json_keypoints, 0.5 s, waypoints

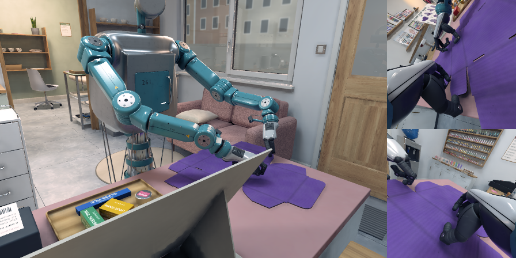R 664 -17 806, 12 42 -90, 95 21 23, 24, tips 16 20 106, 17 74 108, 6 43 74. L 647 174 812, 22 0 -97, -42 90 -10, 26, tips 15 -18 107, 17 -73 108, 6 -44 74. Base. Camera 1011 -741 1223, -62 72 -31, 76 65 2
{"right": {"points": [649.1, -67.8, 914.0, 642.7, -21.5, 801.4, 684.4, -12.2, 811.4], "thumb": [16.3, 19.6, 106.1], "index": [16.8, 73.5, 107.6], "middle": [6.1, 43.5, 74.0]}, "left": {"points": [619.9, 174.5, 928.8, 637.0, 194.9, 809.6, 656.4, 153.8, 814.1], "thumb": [14.8, -18.0, 107.2], "index": [16.8, -73.5, 107.6], "middle": [6.2, -43.9, 73.8]}, "base": [0.0, 0.0, 0.000]}

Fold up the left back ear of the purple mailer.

{"right": {"points": [647.1, -68.3, 900.5, 642.4, -21.9, 787.8, 683.2, -12.7, 798.1], "thumb": [13.9, 20.6, 108.1], "index": [16.8, 73.7, 107.6], "middle": [6.1, 43.5, 74.1]}, "left": {"points": [625.9, 154.5, 953.7, 638.6, 172.5, 833.9, 658.7, 136.0, 837.9], "thumb": [19.8, -22.1, 105.0], "index": [16.8, -73.7, 107.6], "middle": [6.3, -43.9, 74.0]}, "base": [0.0, -0.2, 0.000]}
